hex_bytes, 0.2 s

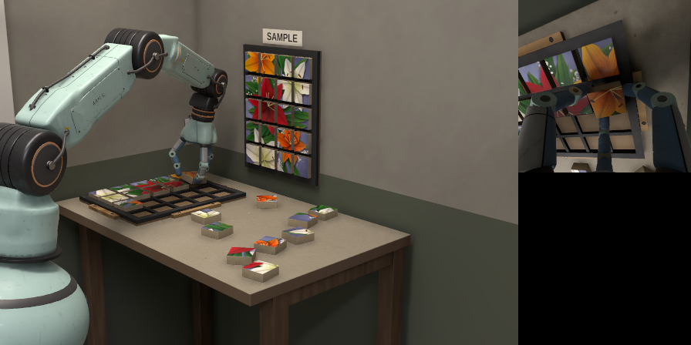R -179 503 1884, -20 98 1, 98 20 -6, 56, tips 0 -35 147, 31 18 146, -31 18 147. Base. Camera 542, 0 26 97, 100 1 0

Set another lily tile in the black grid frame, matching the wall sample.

80780D826800800800B5F800800800800800800800800800800800800
